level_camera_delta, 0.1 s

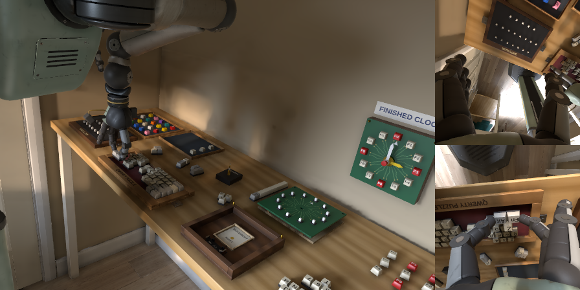R -254 440 915, -1 100 3, -66 -3 75, 38, tips 0 -29 145, 23 86 142, 0 27 146, -23 78 145. L -435 235 1158, 0 100 0, 87 0 -49, 126, tips 0 76 145, 23 -74 147, 0 -74 147, -23 -74 147. Base. Camera 1317, 5 39 92, 99 -12 0

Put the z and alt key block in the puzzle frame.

R500505501500500500485t500509498i500503498m500487496r500500500 L500500500500500500500 B500500500
